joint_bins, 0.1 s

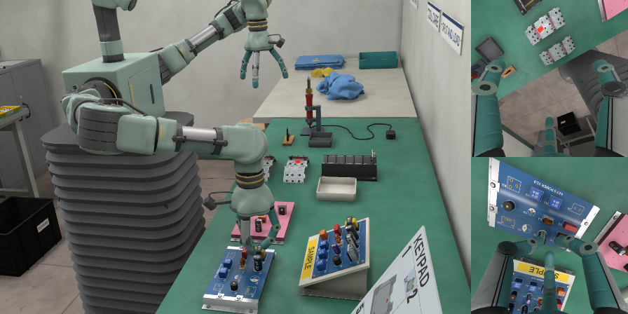R joints 104 55 -117 89 -108 88 103, 518 -387 74, 0 0 -100, 14 99 0, 22, tips 0 -19 146, 16 9 147, -17 10 146. L joints 121 45 -92 110 -107 126 -67, 417 212 311, 0 0 -100, 0 -100 0, 142, tips 0 82 147, 71 -41 147, -71 -41 147. Torso joints 316. Base. Camera 753 -1245 637, -27 89 -37, 96 26 -8

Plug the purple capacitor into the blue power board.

128 124 129 141 126 127 124 40 128 128 128 128 128 128 128 128 128 128 128 128 128 128 128 128 255 128 128 128 128 128 128 128 128 128 128 128 128 128
